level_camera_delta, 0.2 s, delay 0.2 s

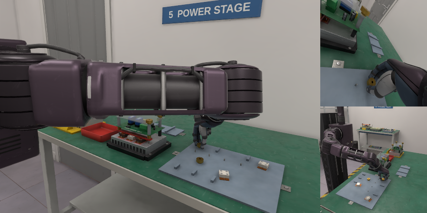R 148 302 677, 0 100 0, -27 0 96, 14, tips 11 25 104, 20 52 105, 5 52 105, -8 36 47, -18 35 43. Base. Camera 324, 1 24 97, 100 -2 0

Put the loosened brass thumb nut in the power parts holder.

R500503501500500500512t500494500i500508500m500508500r500500501l500500501 B500500500
